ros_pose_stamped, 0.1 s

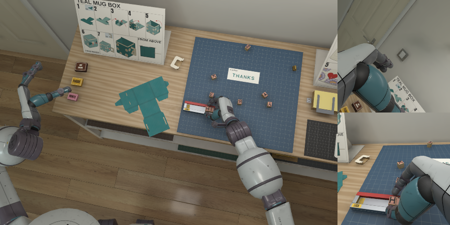R 704 -451 48, 16 56 -81, 95 -31 -2, 14, tips 21 35 152, 23 83 154, 9 55 79. L 712 115 459, 75 -59 -30, -63 -78 -5, 119, tips 21 13 152, 30 -130 154, 6 -130 154. Base. Camera 303 -375 1483, 26 7 -96, 0 -100 -8
right_pose: {position: {x: 0.7042, y: -0.4513, z: 0.0483}, orientation: {x: -0.771, y: -0.558, z: -0.242, w: 0.188}}
right_gripper: {position: 0.0140}
right_thumb: {thumb_x: 0.0213, thumb_y: 0.0346, thumb_z: 0.1523}
right_index: {index_x: 0.0228, index_y: 0.0832, index_z: 0.1541}
right_middle: {middle_x: 0.0089, middle_y: 0.0547, middle_z: 0.0792}
left_pose: {position: {x: 0.7121, y: 0.1154, z: 0.4588}, orientation: {x: 0.754, y: -0.282, z: 0.566, w: 0.177}}
left_gripper: {position: 0.1190}
left_thumb: {thumb_x: 0.0213, thumb_y: 0.0135, thumb_z: 0.1519}
left_index: {index_x: 0.0299, index_y: -0.1296, index_z: 0.1536}
left_middle: {middle_x: 0.0058, middle_y: -0.1301, middle_z: 0.1545}
base: {forward: 0.0000, left: 0.0000, turn_left: 0.000}

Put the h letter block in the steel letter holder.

right_pose: {position: {x: 0.7056, y: -0.4551, z: 0.0646}, orientation: {x: -0.767, y: -0.571, z: -0.229, w: 0.182}}
right_gripper: {position: 0.0133}
right_thumb: {thumb_x: 0.0218, thumb_y: 0.0369, thumb_z: 0.1524}
right_index: {index_x: 0.0233, index_y: 0.0818, index_z: 0.1537}
right_middle: {middle_x: 0.0089, middle_y: 0.0544, middle_z: 0.0918}
left_pose: {position: {x: 0.7120, y: 0.1155, z: 0.4589}, orientation: {x: 0.754, y: -0.282, z: 0.566, w: 0.177}}
base: {forward: 0.0001, left: -0.0002, turn_left: 0.000}
